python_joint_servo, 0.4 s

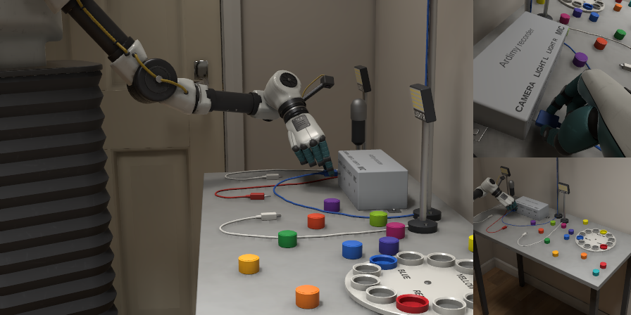R joints 32 11 49 -35 -79 128, 530 -471 863, 35 -20 -91, -48 -87 1, 6, tips 13 33 123, 15 62 125, 7 45 62, -10 43 56, -22 42 51. Torso joints 437. Base. Camera -394 -1654 1202, 49 85 -20, 86 -51 -3
arm.servo_j([0.559, 0.192, 0.850, -0.606, -1.381, 2.228])
arm.gripper.move(0.006)
arm.move_thumb(0.013, 0.033, 0.123)
arm.move_index(0.015, 0.062, 0.125)
arm.move_middle(0.007, 0.045, 0.062)
arm.move_ring(-0.010, 0.043, 0.056)
arm.move_little(-0.022, 0.042, 0.051)
torso.move(0.437)
base.move(0.000, 0.000, 0.000)

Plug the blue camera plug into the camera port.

arm.servo_j([0.613, 0.190, 0.759, -0.616, -1.360, 2.264])
arm.gripper.move(0.000)
arm.move_thumb(0.020, 0.056, 0.115)
arm.move_index(0.020, 0.036, 0.114)
arm.move_ring(-0.010, 0.044, 0.056)
arm.move_little(-0.021, 0.042, 0.051)
